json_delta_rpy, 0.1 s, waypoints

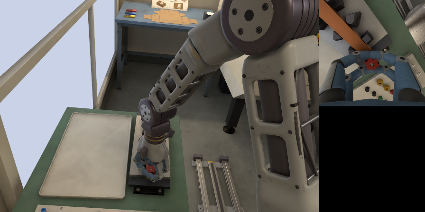R 531 -348 887, 0 0 -100, -75 66 0, 0, tips 19 -8 129, 18 3 129, -18 10 129, -18 -2 128. Base. Camera 577 201 1518, -7 -83 -56, -99 2 10

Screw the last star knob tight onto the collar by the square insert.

{"arm": {"position": {"x": -0.4, "y": -0.9, "z": 1.3}, "rotation": {"roll": 0.0, "pitch": 0.0, "yaw": 5.7}, "thumb": {"thumb_x": -0.1, "thumb_y": 1.0, "thumb_z": -0.5}, "index": {"index_x": 0.0, "index_y": -2.8, "index_z": -0.9}, "middle": {"middle_x": 0.0, "middle_y": -3.1, "middle_z": -1.0}, "ring": {"ring_x": 0.0, "ring_y": 2.0, "ring_z": -0.8}}, "base": {"forward": 0.0, "left": 0.1, "turn_left": 0.0}}
